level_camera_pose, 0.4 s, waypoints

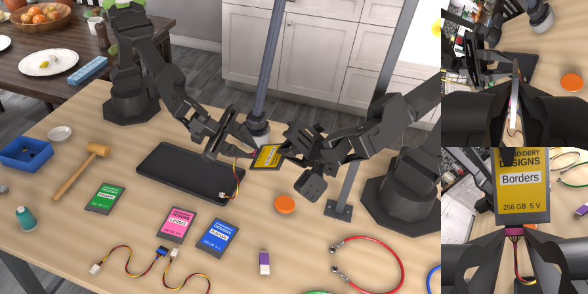R 77 583 647, 82 54 -16, -43 42 -80, 23. L 136 532 588, -57 61 55, 70 71 -5, 6. Camera 1561, 0 66 75, 100 0 0
R519646412582554484457542420023 L534633397443561555570571495006

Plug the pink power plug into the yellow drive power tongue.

R519647413581557485457539419019 L534634398444562556571570494002
